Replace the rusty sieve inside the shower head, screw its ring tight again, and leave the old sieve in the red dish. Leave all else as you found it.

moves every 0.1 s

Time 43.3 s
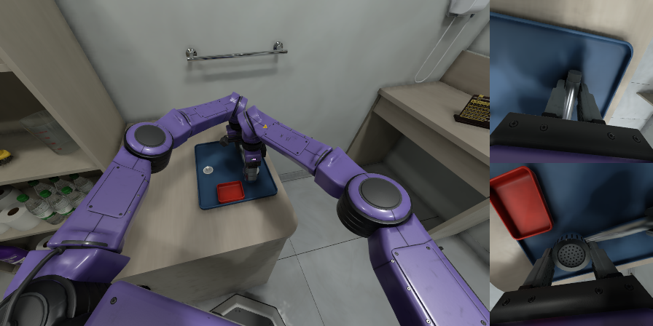C547 R503631359500600500491500600059e552572291 L494638395509600502597491523024e444569325 E516548

L500500500500500500533
hold
hold
hold
R500497500 L500497499
R500494500 L500491499
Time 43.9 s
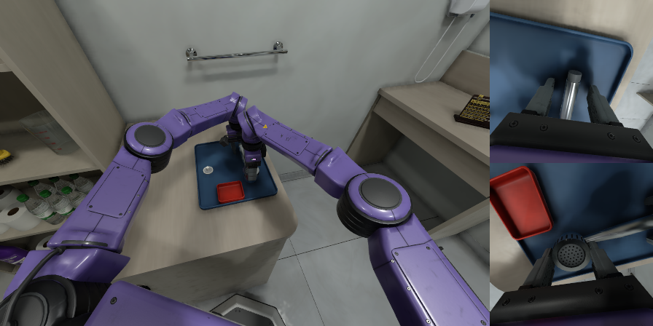C547 R503631359500600500491500600059e552571291 L494638395509600502597491523057e444569325 E516548

R500489500 L500483499
R500485499 L501476498
R502482497 L502471494
R506480492 L503468489
R514483481e535491501 L504470480499500501500
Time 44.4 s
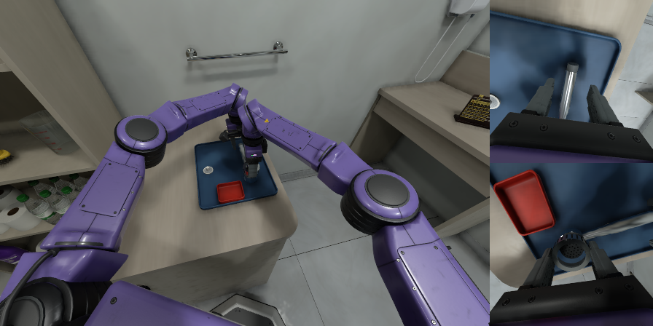C547 R503625358500600500491500600059e553568291 L495629394509600503597491523057e442563324 E516548

R523489466 L507476469499500502500
R532495454 L509484460499500503500e481473494
R537499446 L511492453499500504500e481476493
R539500443 L512497450499500504500
R538501444 L511500449498500504500
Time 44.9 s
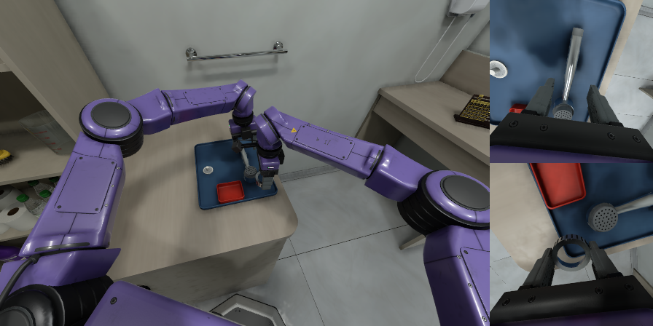C547 R513622343500600501491499600059e580566287 L498622381506600502597494523057e434553322 E516548

R533501451 L511501452498500503500
R525501462 L510501456499500503500
R516501475 L509501463499500503500
L506500471
L504500481
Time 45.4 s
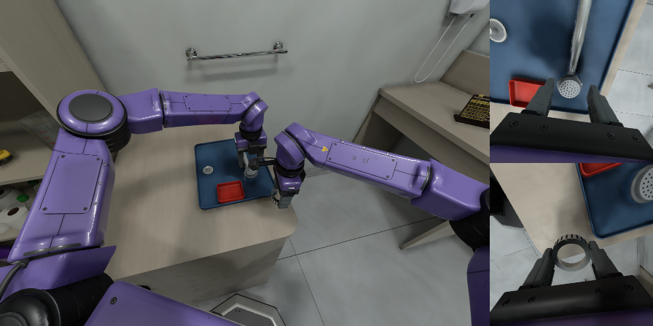C547 R525622327500600500491500600059e595566280 L502622361501600501597499523057e431549320 E516548

hold
R500500500
L500500499
hold
hold
L500505500
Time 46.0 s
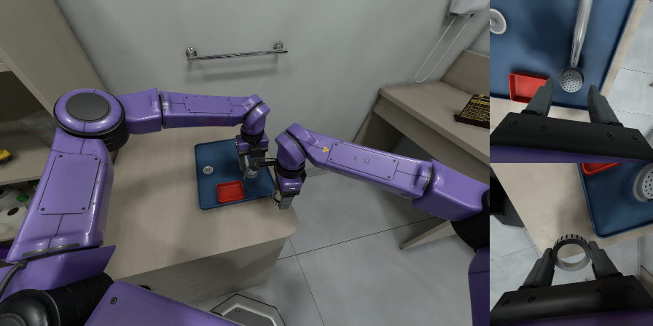C547 R525622326500600500491500600059e595566280 L503623359500600500597499523057e431548320 E516548

L500509500
L501515500
L501518500
L501518500
L500515500
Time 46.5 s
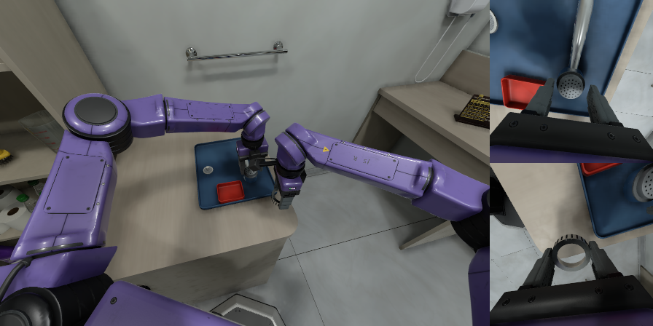C547 R525622326500600500491500600059e595566280 L503629359500600500597500523057e431551321 E516548

hold
hold
L500501499
L500500499499500500478
hold
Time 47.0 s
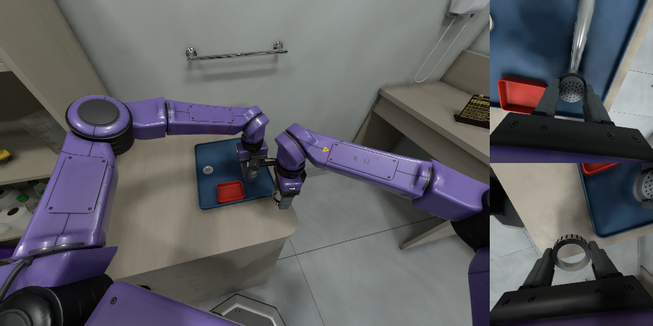C547 R525622326500600500491500600059e595566280 L503630359500600500597500523041e431552321 E516548

hold
hold
L500500500500500500492
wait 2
L500493500
L498486500
L490479501
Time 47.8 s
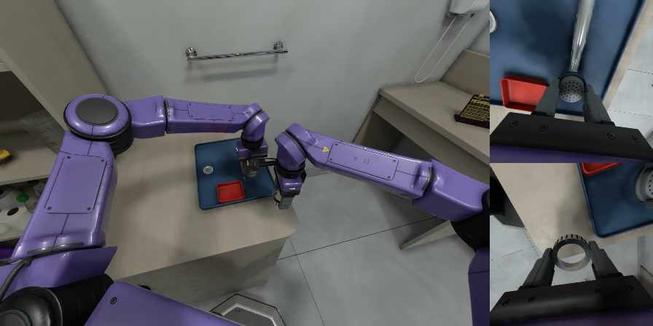C547 R525622326500600500491500600059e595566280 L503628359500600500597500523041e431551321 E516548

L479478502
L460486503
L446497505
L450516504
L464531503500500501500
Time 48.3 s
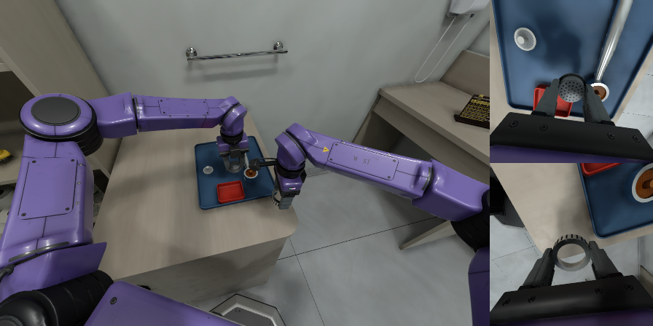C547 R525622326500600500491500600059e595566280 L486626360501600500597499523041e419549317 E516548

L483534501
L494528500
L499519500
L499514500500500500516
L499509500
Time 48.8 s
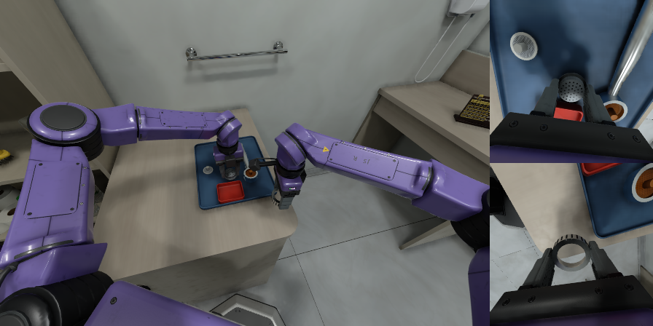C547 R525622326500600500491500600059e595566280 L483636361500600500597500523056e416554318 E516548

hold
hold
hold
hold
L500497500
L501494500
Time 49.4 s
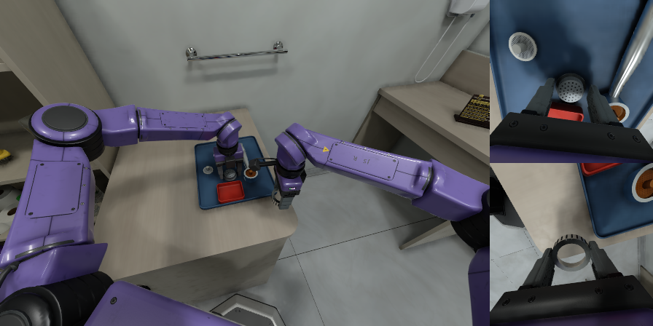C547 R525622326500600500491500600059e595566280 L483637361500600500597500523057e416554318 E516548

L501488500
L502483499500500500494
L508473499
L518468498500500500482
L536473497
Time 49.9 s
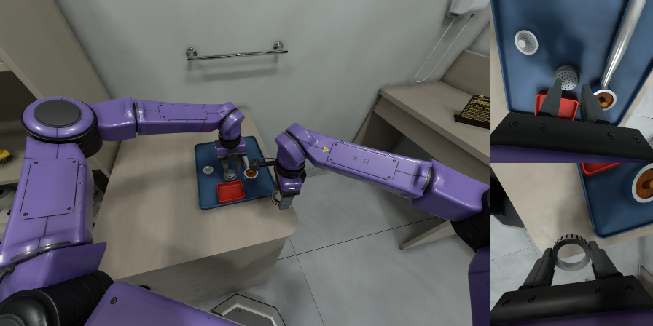C547 R525622326500600500491500600059e595566280 L486629360500600500597500523033e418551317 E516548

L550484495500500500493
L549495495
L539499496
L522500497
L510500498
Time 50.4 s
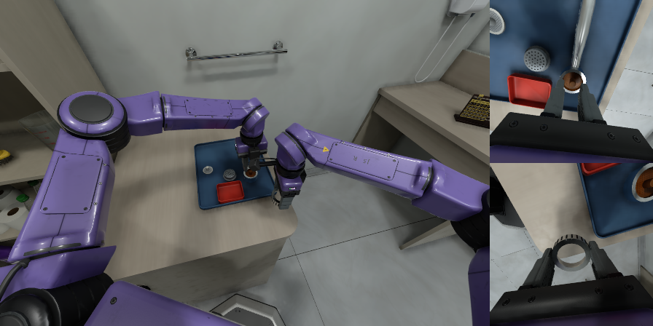C547 R525622326500600500491500600059e595566280 L502625359500600499597501523026e431550320 E516548

hold
hold
hold
L500506501
L499512501
L499517501
